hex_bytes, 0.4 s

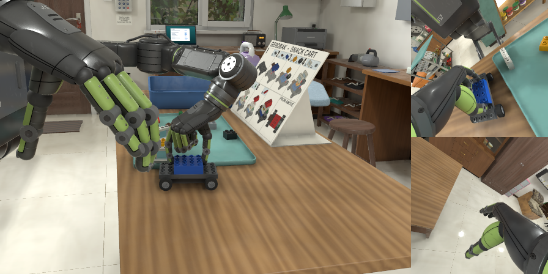R -111 134 365, 1 100 0, 100 -1 -4, 96, tips 15 -12 123, 21 106 124, 4 106 125, -13 107 122, -28 104 102. L -33 329 854, 0 100 0, 97 0 23, 37, tips 10 -11 124, 20 -82 125, 6 -45 62, -10 -43 56, -22 -42 50. Base. Camera 1180, 1 31 95, 100 -2 0

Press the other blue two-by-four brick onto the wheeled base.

7FD80A8068008008000008008008008008008008008008008008008008008008007FA8087A37D78037FF934782A4F8978115C889C800800800800800800800800800800800800
